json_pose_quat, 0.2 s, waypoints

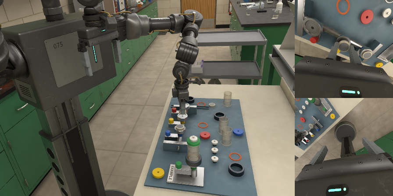R 315 -33 496, 0 0 -100, 0 -100 0, 110. L 334 377 130, 0 0 -100, 64 -77 1, 34. Camera 873 -485 738, -58 67 -46, 78 62 -9
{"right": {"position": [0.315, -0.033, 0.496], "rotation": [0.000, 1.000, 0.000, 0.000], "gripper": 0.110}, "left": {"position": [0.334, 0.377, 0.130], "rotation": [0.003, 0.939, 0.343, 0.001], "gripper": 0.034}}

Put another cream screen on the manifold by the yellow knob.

{"right": {"rotation": [0.000, 1.000, 0.003, 0.000]}, "left": {"position": [0.333, 0.377, 0.123], "rotation": [-0.002, 0.938, 0.345, 0.000], "gripper": 0.024}}
